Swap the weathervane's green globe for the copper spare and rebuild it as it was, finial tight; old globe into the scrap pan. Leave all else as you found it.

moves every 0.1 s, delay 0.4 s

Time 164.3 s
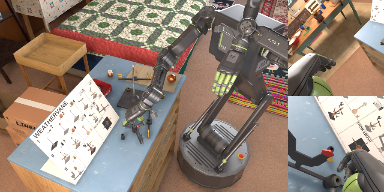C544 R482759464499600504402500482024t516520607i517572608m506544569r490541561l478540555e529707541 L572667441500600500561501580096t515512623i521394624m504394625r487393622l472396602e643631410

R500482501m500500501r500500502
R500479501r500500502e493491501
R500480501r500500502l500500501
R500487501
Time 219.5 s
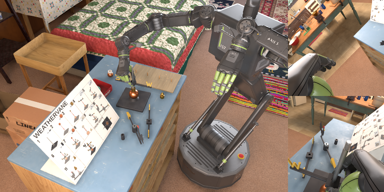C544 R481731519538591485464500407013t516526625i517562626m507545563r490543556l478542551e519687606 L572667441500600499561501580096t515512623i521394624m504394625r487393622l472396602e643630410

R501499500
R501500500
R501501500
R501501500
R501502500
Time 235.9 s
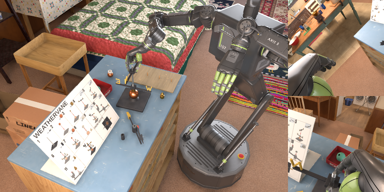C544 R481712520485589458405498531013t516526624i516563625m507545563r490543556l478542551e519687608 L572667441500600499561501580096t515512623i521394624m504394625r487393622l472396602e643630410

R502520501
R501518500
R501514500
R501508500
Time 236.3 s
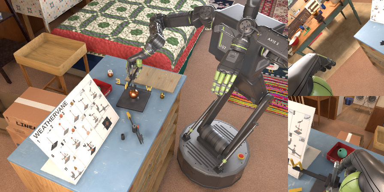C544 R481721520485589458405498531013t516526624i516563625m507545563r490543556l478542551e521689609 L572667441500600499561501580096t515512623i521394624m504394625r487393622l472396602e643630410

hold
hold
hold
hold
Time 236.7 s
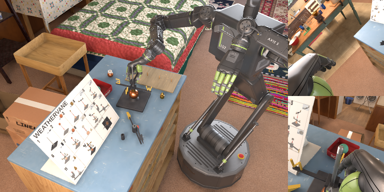C544 R481729520485589458405498531013t516526624i516563625m507545563r490543556l478542551e522692609 L572667441500600499561501580096t515512623i521394624m504394625r487393622l472396602e643630410

R501500501
R501502501
R501504501
R502504500
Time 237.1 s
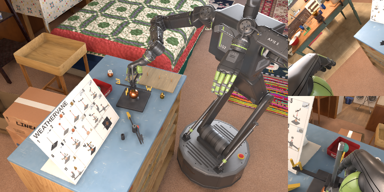C544 R481729520485589458405498531013t516526624i516563625m507545563r490543556l478542551e522692609 L572667441500600499561501580096t515512623i521394624m504394625r487393622l472396602e643630410

R502503500
R501503500
R501503500
R501503500
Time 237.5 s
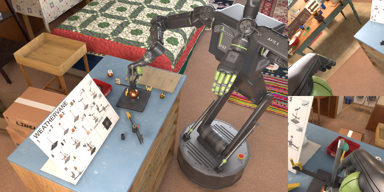C544 R481731521485589458405498531013t516526624i516563625m507545563r490543556l478542551e523693609 L572667441500600499561501580096t515512623i521394624m504394625r487393622l472396602e643630410

R501502500
R501502500
R501502501
R501498500
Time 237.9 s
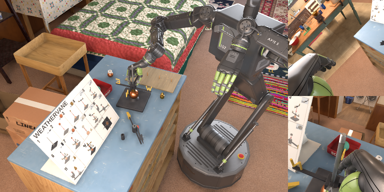C544 R481733520485589458405498531013t516526624i516563625m507545563r490543556l478542551e523693609 L572667441500600499561501580096t515512623i521394624m504394625r487393622l472396602e643630410

R501498500
hold
hold
hold
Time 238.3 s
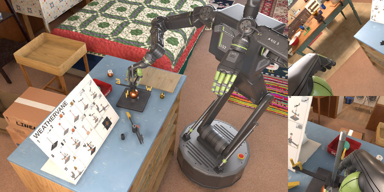C544 R481733520484589458405498531013t517526624i516563625m507545563r490543556l478542551e523694609 L572667441500600499561501580096t515512623i521394624m504394625r487393622l472396602e643630410

hold
Rt501520494i503479492
Rt501509498i501490497
Rt500499500i500501500
R501498501t500497500i500503500
Rt500496500i500504500
Rt500490500i500512500m500499504r500499502l500499501
Rt499491500m500500506r500498506l501498505
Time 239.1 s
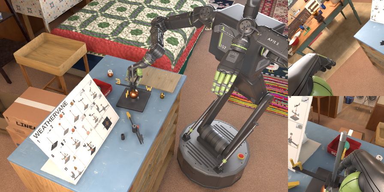C544 R481733520485589458405498531014t516525624i516564625m507545563r490543556l478542551e523694609 L572667441500600499561501580096t515512623i521394624m504394625r487393622l472396602e643630410

Rt499495500i499507500m500500506r500499504l500498504
Rt499500500m499500506r500497505l501498506
Rm499499505r500498504
Rm500499504l501499504
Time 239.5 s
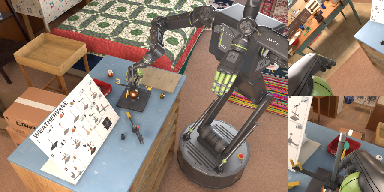C544 R481733521485589458405498531027t516517624i516575626m507544566r490542558l478541552e523693609 L572667441500600499561501580096t515512623i521394624m504394625r487393622l472396602e643630410

R502493502r500500502
R503484504r500500502
R502469506m500500501
R502457506r500501501
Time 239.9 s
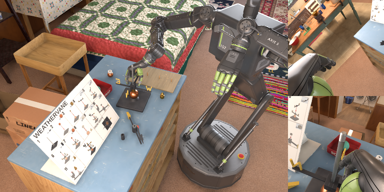C544 R481733521485589458405498531028t515517624i515576626m506543573r490539564l479539558e523693609 L572667441500600499561501580096t515512623i521394624m504394625r487393622l472396602e643630410

R502448502r500501501
R500443496500499500500
R496450485500496500500e486487480
R491462472500492499500
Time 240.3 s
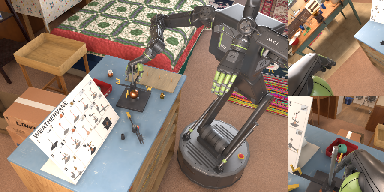C544 R482722523484589458405498531028t515517624i515576626m507543574r490539565l479539559e522689611 L572667441500600499561501580096t515512623i521394624m504394625r487393622l472396602e643630410

R487477458500488499500
R484488446499486500500
R482496440499484500500
R481499437499483500500
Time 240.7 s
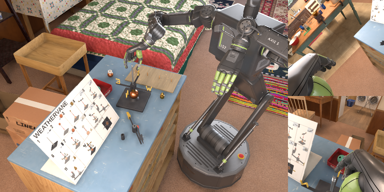C544 R480702516488589457403499525028t515517624i515576626m507543574r490540566l479539559e516684603 L572667441500600499561501580096t515512623i521394624m504394625r487393622l472396602e643630410

R481501438498484501500e494498452
R482505439498485501500
R486516446498487501500
R491530455499491500500
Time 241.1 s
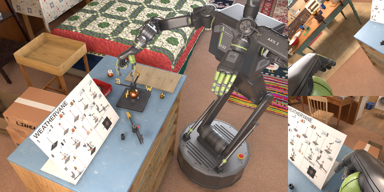C544 R472699492500589455400501502028t515517624i515576626m507543574r490540566l479539559e511685583 L572667441500600499561501580096t515512623i521394624m504394625r487393622l472396602e643630410

R497546467499495500500
R501557476
R504564482e513525486
R505564483e514523485
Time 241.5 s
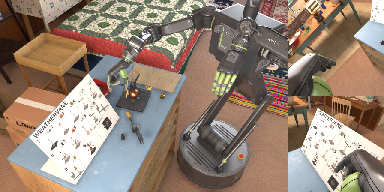C544 R465706469509589455401501483028t515517624i515576626m507543574r490540566l479539559e511686564 L572667441500600499561501580096t515512623i521394624m504394625r487393622l472396602e643630410

R505560485
R505555487
R504542490
R503530494
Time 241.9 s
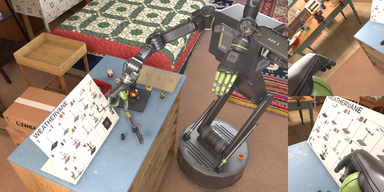C544 R465731459510588454402501481028t515517624i515576626m507543574r490540566l479539559e516695556 L572667441500600499561501580096t515512623i521394624m504394625r487393622l472396602e643630410

R502516498
R501506500
R501501501
hold
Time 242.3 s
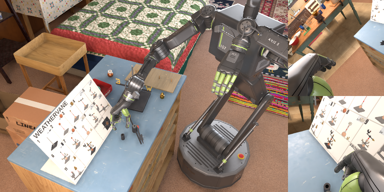C544 R467748454510588454402501481028t515517624i515576626m507543574r490540566l479539559e520700551 L572667441500600499561501580096t515512623i521394624m504394625r487393622l472396602e643630410

hold
hold
hold
R500499502
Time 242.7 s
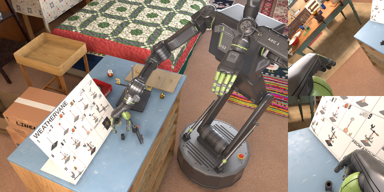C544 R467751454509588454402501481028t515517624i515576626m507543574r490540566l479539559e522702549 L572667441500600499561501580096t515512623i521394624m504394625r487393622l472396602e643630410

hold
R500498502
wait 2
R501504499t500505500i500494500
R502509498
R502513496t500505500i500494500
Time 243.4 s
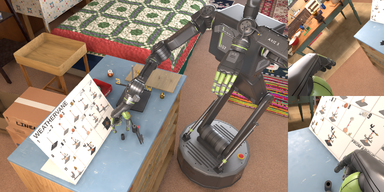C544 R466751454509588454402501481028t515517624i515576626m507543574r490540566l479539559e522702549 L572667441500600499561501580096t515512623i521394624m504394625r487393622l472396602e643630410

R501514496t500505500i500494500
R502513496t500504500i500494500
R502510498500500501500t500504500i500494500
R502505500t500505500i501494500
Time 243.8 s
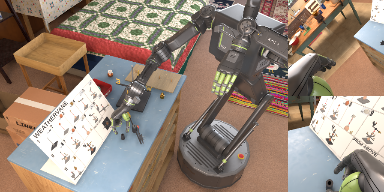C544 R467754453509588454402501481021t515521625i515571626m507543574r490540566l479539559e523703547 L572667441500600499561501580096t515512623i521394624m504394625r487393622l472396602e643630410

Rt500505500i501494500
Rt500505500i501494500
Rt499505500i500494500
Rt499502500i500494500
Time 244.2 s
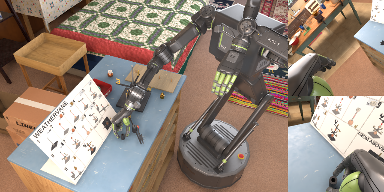C544 R467759451509588454402500481014t515525625i515565626m507543574r490540566l479539559e525704544 L572667441500600500561501580096t515512623i521394624m504394625r487393622l472396602e643630410

Rt500504498i500495498
Rt501509497i501491496m500500497r500500498l500501498
Rt502513496i502489495r500500497l501500497
Rm500500497
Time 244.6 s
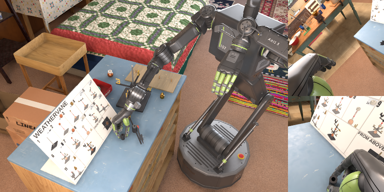C544 R467759451509588454402500481007t515530625i516559627m507543574r490540566l479539559e525704544 L572667441500600499561501580096t515512623i521394624m504394625r487393622l472396602e643630410

Rm500500497r500500497l501501497
Rt501512497m500500497r500500497l501500497
Rm500500497
R501497501m500500497r500500497l500500498
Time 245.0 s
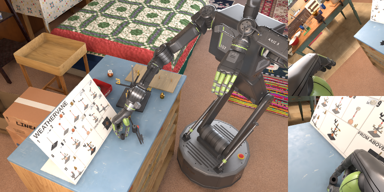C544 R467759452509588454402500481005t516530624i516557625m507543572r490540563l479539557e525704544 L572667441500600500561501580096t515512623i521394624m504394625r487393622l472396602e643630410

R500489501
R500479502t500512497m500500497r500501497l500501498
R501467505499499500500e488490513
R503458511499498500500m500500497
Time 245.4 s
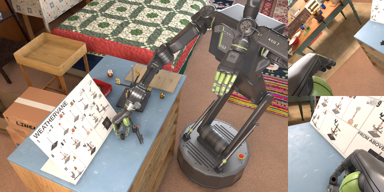C544 R467759451509588454402500481005t516531624i516558625m507544569r490540561l480539554e525704544 L572667441500600499561501580096t515512623i521394624m504394625r487393622l472396602e643630410

R505452522500497500500r499501498l500501499
R507449532500496499500
R508448537500495499500m500501498
R508447538500495500500e485481539
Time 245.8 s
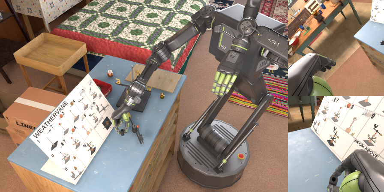C544 R467749453509588454402499480005t515531624i516558625m507544566r491541558l479540552e522702548 L572667441500600500561501580096t515512623i521394624m504394625r487393622l472396602e643630410

R508448537501495500500r500502499l500501500
R508449537501495499500
R508451540500495499500
R508454543500494499500
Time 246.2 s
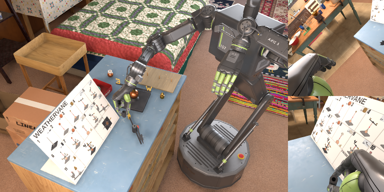C544 R471729465512588454403500475005t515531624i516558625m507544563r490541556l479541551e516698564 L572667441500600500561501580096t515512623i521394624m504394625r487393622l472396602e643630410

R507459549500494500500
R506466553501494500500
R504475558501494499500e509481552
R503482558500494499500
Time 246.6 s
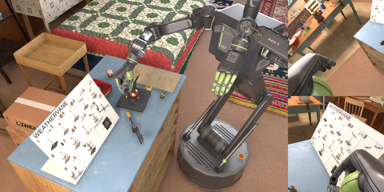C544 R475706484515588456405500468005t515531624i516558625m507545562r490543556l478542551e512687584 L572667441500600500561501580096t515512623i521394624m504394625r487393622l472396602e643630410

R502489555500495499500
R501494546500496500500
R501496534500497500500
R501497523
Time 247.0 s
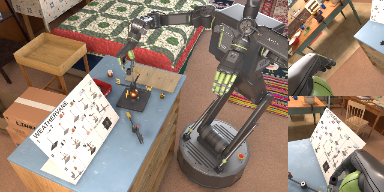C544 R477695508519589457408501461005t515531624i516558625m507545562r490543556l478542551e516680605 L572667441500600500561501580096t515512623i521394624m504394625r487393622l472396602e643630410

R501498511501498500500
hold
R501498500
hold
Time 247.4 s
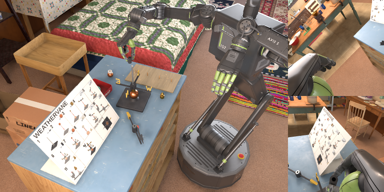C544 R478693523521588458410501457005t515531624i516558625m507545562r490543556l478542551e523675619 L572667441500600499561501580096t515512623i521394624m504394625r487393622l472396602e643630410

hold
hold
R502498499
R503498499
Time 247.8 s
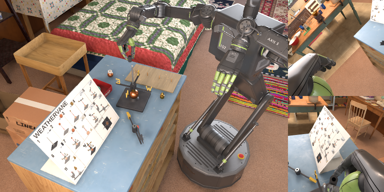C544 R478693524522589459410501456005t515531624i516558625m507545562r490543556l478542551e523675619 L572667441500600499561501580096t515512623i521394624m504394625r487393622l472396602e643630410

hold
hold
R501499500
hold
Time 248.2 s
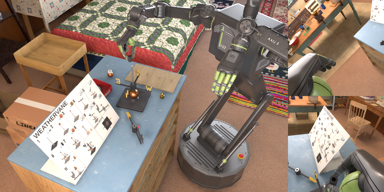C544 R478693524522589459410501456005t515531624i516558625m507545562r490543556l478542551e523675619 L572667441500600499561501580096t515512623i521394624m504394625r487393622l472396602e643630410

R503499497
R508498493500500499500
R510499491
R508501492
R504502494
R502503497
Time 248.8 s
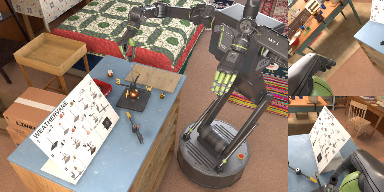C544 R479693523522589459410502456005t515531624i516558625m507545562r490543556l478542551e523675619 L572667441500600499561501580096t515512623i521394624m504394625r487393622l472396602e643630410

R500504499
R500504499
R500503499
R501504500
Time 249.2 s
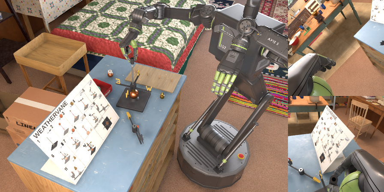C544 R481694520522589459410502456005t515531624i516558625m507545562r490543556l478542551e522676617 L572667441500600499561501580096t515512623i521394624m504394625r487393622l472396602e643630410

R501503500
hold
hold
hold
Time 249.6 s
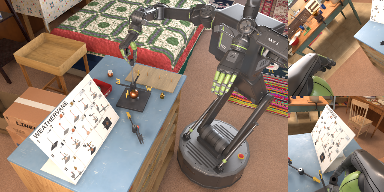C544 R481696520522588459410502456005t515531624i516558625m507545562r490543556l478542551e522677617 L572667441500600499561501580096t515512623i521394624m504394625r487393622l472396602e643630410

R501507500
R502516500
R502525500
R502530500500501500500
R502534500
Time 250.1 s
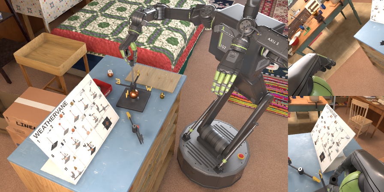C544 R480698520522589459410502456005t515531624i516558625m507545562r490543556l478542551e522677617 L572667441500600499561501580096t515512623i521394624m504394625r487393622l472396602e643630410

R502535500
R501534500499500500500
R501532499
R502525500
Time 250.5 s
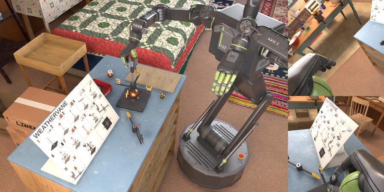C544 R481711520522589459410502456005t515531624i516558625m507545562r490543556l478542551e524680619 L572667441500600499561501580096t515512623i521394624m504394625r487393622l472396602e643630410

R502517500
R501511500
R501507500e499499499
hold
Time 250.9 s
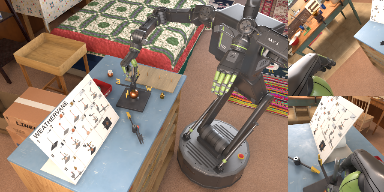C544 R481725520523588459410502456005t515531624i516558625m507545562r490543556l478542551e526684619 L572667441500600499561501580096t515512623i521394624m504394625r487393622l472396602e643630410

hold
R502500500
hold
Rt500509498i501492498
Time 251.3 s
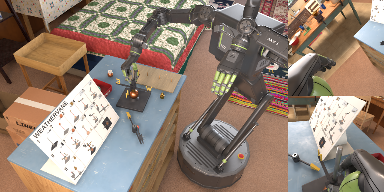C544 R481728520522588458410502456005t515531624i516558625m507545562r490543556l478542551e526684619 L572667441500600499561501580096t515512623i521394624m504394625r487393622l472396602e643630410

Rt500503499i500497499
R501499500t500499500i500501500
Rt500496500i500503500
Rt500495500i499505500
Rt500483500i499519500m500499505r500498504l501498503
Rt500478500i499525500r500499504l500499503
Rt500482500m499499508r500498507l501498505
Rt500491500m499500506r500500504l500499503
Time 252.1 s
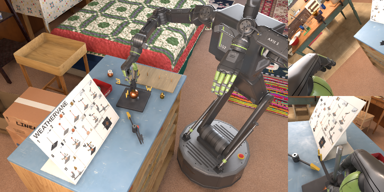C544 R481728520522588459410502456010t515528624i516561626m507545562r490543556l478542551e526684619 L572667441500600499561501580096t515512623i521394624m504394625r487393622l472396602e643630410

Rm500500506r500500504
Rm500500504r500500502l500500502
Rr500500502
R501497500r500500502
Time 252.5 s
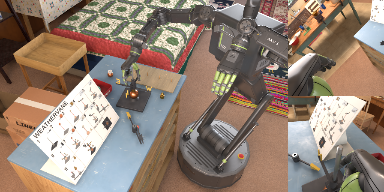C544 R481728520522588459410502456042t515508625i515586626m506543570r490541562l479540556e526684619 L572667441500600499561501580096t515512623i521394624m504394625r487393622l472396602e643630410

R500491502r500500502l500500502
R499483505r500499501
R496479509r500499501
R492480513
R486490520
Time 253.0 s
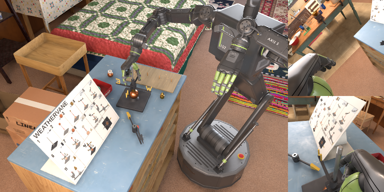C544 R481728520522588459410502456043t515507625i515586626m506543574r490541565l478540558e526684619 L572667441500600499561501580096t515512623i521394624m504394625r487393622l472396602e643630410

R480502526
R474512534
R471518539l501499500
R469522543500501501500
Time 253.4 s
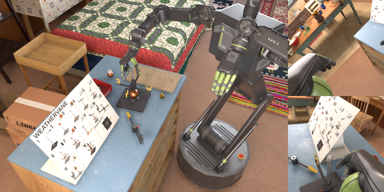C544 R478720524522588459410502456043t515507625i515586626m506543574r490540566l478540559e527679623 L572667441500600499561501580096t515512623i521394624m504394625r487393622l472396602e643630410

R469525544
R470527545500500501500
R471528544500500501500
R472529543
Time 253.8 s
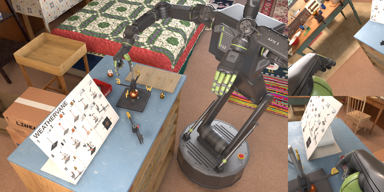C544 R469725537523588459410502456043t515507625i515586626m506543574r490540566l478539559e529678626 L572667441500600499561501580096t515512623i521394624m504394625r487393622l472396602e643630410

R472529542500500502500
R475527538
R480522532
R486516524
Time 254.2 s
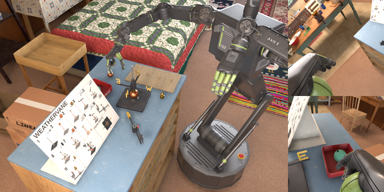C544 R454738559522588458410502456043t515507625i515586626m506543574r490540566l479539559e530683625 L572667441500600499561501580096t515512623i521394624m504394625r487393622l472396602e643630410

R491510516
R496504508
hold
hold
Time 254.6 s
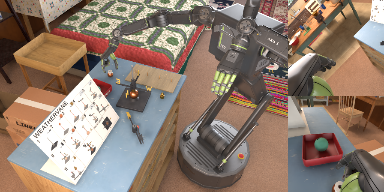C544 R444749574521588457410500456043t515507625i515586626m506543574r490540566l479539559e527691617 L572667441500600499561501580096t515512623i521394624m504394625r487393622l472396602e643630410

hold
R502504499t500503500i500496500
R503509497
R503513496t500503500
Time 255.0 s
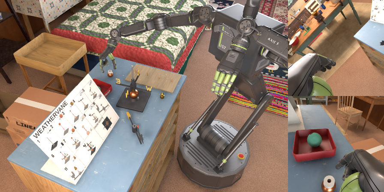C544 R443751578521588457410500456043t515507625i515586626m506543574r490540566l479539559e526692615 L572667441500600499561501580096t515512623i521394624m504394625r487393622l472396602e643630410

R503513496t500503500i500495500
R504512496t500503500
R503510497t500503500i500495500
R502505498t500503500i500495500
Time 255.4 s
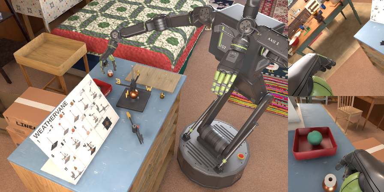C544 R443755577521588458410500456038t515510625i515583626m506543574r490540566l479539559e526694613 L572667441500600499561501580096t515512623i521394624m504394625r487393622l472396602e643630410

Rt500503500i500494500
Rt500504500i500494500
Rt500504500i500494500
R502499500t500505500i500494500
